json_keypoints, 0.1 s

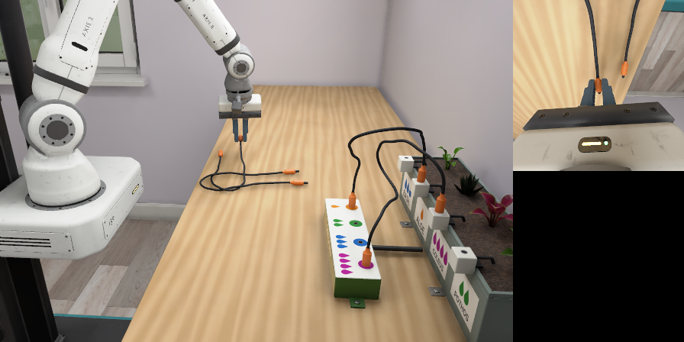R 411 315 58, -2 25 -97, -99 -13 -1, 12. Base. Camera 544 -823 464, -7 91 -41, 100 8 0
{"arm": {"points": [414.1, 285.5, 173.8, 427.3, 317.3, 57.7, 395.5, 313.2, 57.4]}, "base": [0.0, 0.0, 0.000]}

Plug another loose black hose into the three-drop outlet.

{"arm": {"points": [410.3, 303.4, 219.7, 421.5, 325.9, 101.9, 401.4, 322.6, 101.1]}}
